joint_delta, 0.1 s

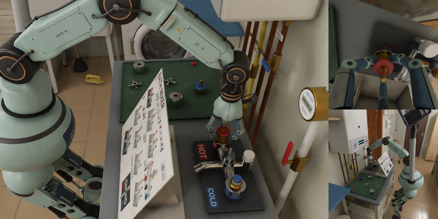R joints 11 45 73 2 54 91, 583 -117 102, -1 0 -100, -22 -97 0, 40, tips 0 -27 146, 25 12 146, -25 15 146. Torso joints 269. Base. Camera 349 -807 827, 4 75 -66, 100 -6 0

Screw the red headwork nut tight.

R500500498494503789485t500508497i486497495m511495496 B500500500
